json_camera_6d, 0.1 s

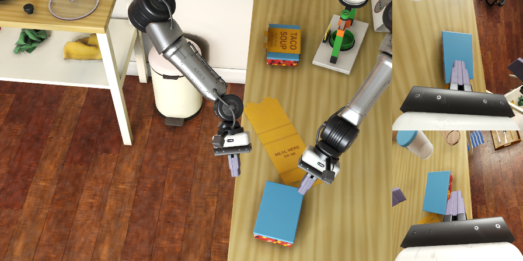R 106 109 1422, 13 99 7, -97 11 23, 0. L 281 150 1386, -45 82 36, -86 -51 8, 0. Base. Camera 1354, -3 -59 -81
{"right": {"position": [0.106, 0.109, 1.422], "rotation": [-0.215, 0.101, -0.971, -0.969, 0.106, 0.225], "gripper": 0.000}, "left": {"position": [0.281, 0.150, 1.386], "rotation": [-0.250, 0.267, -0.931, -0.856, -0.511, 0.083], "gripper": 0.000}, "base": [0.000, 0.000, 0.000]}

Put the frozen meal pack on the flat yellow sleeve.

{"right": {"position": [0.104, 0.109, 1.423], "rotation": [-0.214, 0.101, -0.972, -0.969, 0.105, 0.224], "gripper": 0.001}, "left": {"position": [0.280, 0.149, 1.387], "rotation": [-0.249, 0.268, -0.931, -0.856, -0.511, 0.082], "gripper": 0.000}, "base": [0.001, 0.032, 0.000]}
